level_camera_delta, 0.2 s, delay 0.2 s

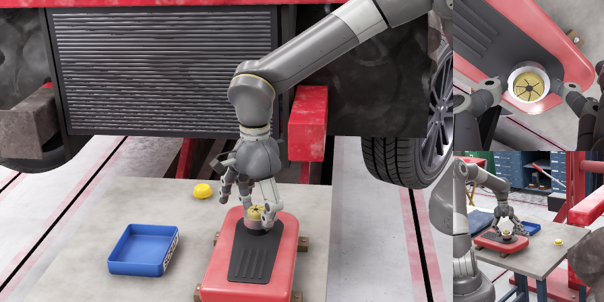R 32 654 1083, 0 100 1, -47 -1 88, 52, tips 0 -39 176, 30 99 175, 0 37 178, -30 99 175. Camera 761, -2 43 90, 100 5 0

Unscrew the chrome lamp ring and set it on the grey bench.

R500499500499403500485t500524493i500500500m500463488r500500500
